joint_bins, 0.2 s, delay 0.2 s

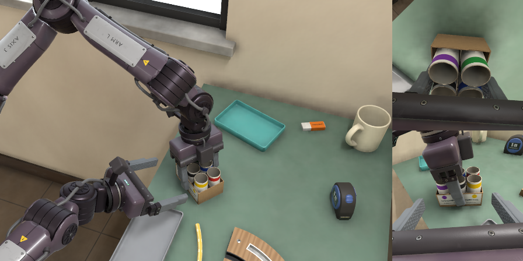R joints 87 -9 -94 82 -18 -27 -82, 467 371 71, 43 84 -34, 89 -46 0, 110. L joints -27 127 14 91 -59 33 86, 511 445 26, 15 -9 -98, 51 86 0, 67. Torso joints 507. Camera 795 -138 855, -31 62 -72, 88 47 2

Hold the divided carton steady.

128 128 128 128 128 128 128 255 128 128 128 128 128 128 128 200 128
